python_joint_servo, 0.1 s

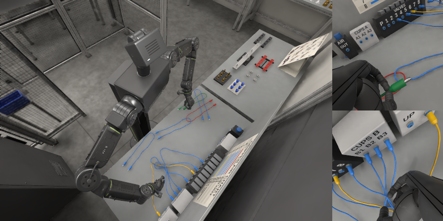R joints 1 85 -41 101 121 -35 67, 371 -343 135, 9 93 -35, 28 -37 -89, 10, tips 14 24 91, 14 55 91, 5 37 62, -8 34 55, -18 34 49. L joints 21 79 -87 128 -18 -26 95, 264 214 72, -9 -26 -96, -94 34 0, 0, tips 15 -32 90, 16 -45 91, 6 -38 53, -8 -35 47, -18 -35 43. Torso joints 934. Base. Camera 389 -399 1160, -21 41 -89, 87 49 2
right.servo_j([0.016, 1.482, -0.723, 1.759, 2.117, -0.616, 1.170])
right.gripper.move(0.010)
right.move_thumb(0.014, 0.024, 0.091)
right.move_index(0.014, 0.055, 0.091)
right.move_middle(0.005, 0.037, 0.062)
right.move_ring(-0.008, 0.034, 0.055)
right.move_little(-0.018, 0.034, 0.049)
left.servo_j([0.364, 1.374, -1.512, 2.232, -0.313, -0.449, 1.654])
left.gripper.move(0.000)
left.move_thumb(0.015, -0.032, 0.090)
left.move_index(0.016, -0.045, 0.091)
left.move_middle(0.006, -0.038, 0.053)
left.move_ring(-0.008, -0.035, 0.047)
left.move_little(-0.018, -0.035, 0.043)
torso.move(0.934)
base.move(0.000, 0.000, 0.000)

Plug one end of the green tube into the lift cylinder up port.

right.move_thumb(0.014, 0.024, 0.090)
right.move_index(0.014, 0.056, 0.091)
left.servo_j([0.369, 1.376, -1.514, 2.238, -0.296, -0.457, 1.649])
left.move_thumb(0.015, -0.036, 0.089)
left.move_index(0.016, -0.043, 0.090)
left.move_middle(0.006, -0.038, 0.054)
left.move_little(-0.018, -0.035, 0.044)
